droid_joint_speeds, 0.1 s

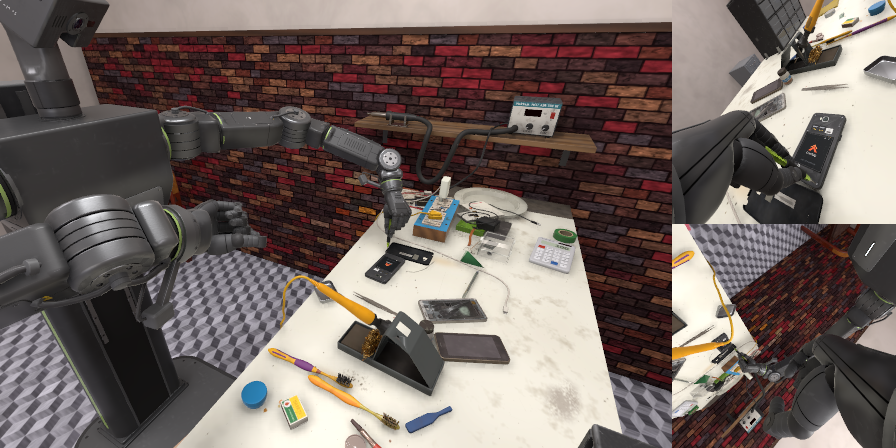R joints 82 49 -75 112 130 -42 -139, 485 -5 317, 60 76 -24, -79 54 -29, 16, tips 14 20 91, 14 59 92, 5 37 62, -8 34 56, -18 33 50. L joints 83 69 -106 57 144 -59 -74, 521 484 80, -4 -13 -99, -73 68 -6, 0, tips 15 -29 104, 14 -46 106, 5 -38 53, -8 -34 48, -17 -32 45. Torso joints 657. Camera 762 -319 558, -40 78 -48, 89 46 0

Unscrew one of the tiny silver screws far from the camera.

[0.00, -0.01, 0.00, -0.01, 0.00, 0.00, 0.00, 0.81, 0.000, 0.000, 0.000, 0.000, 0.000, 0.000, 0.000, 0.000, 0.000, 0.000, 0.000, 0.000, 0.000, 0.000, 0.000, -0.01, 0.01, 0.01, 0.01, 0.00, 0.00, 0.00, 1.00, 0.000, 0.000, 0.000, 0.000, 0.000, 0.000, 0.000, 0.000, 0.000, 0.000, 0.000, 0.000, 0.000, 0.000, 0.000, 0.000]
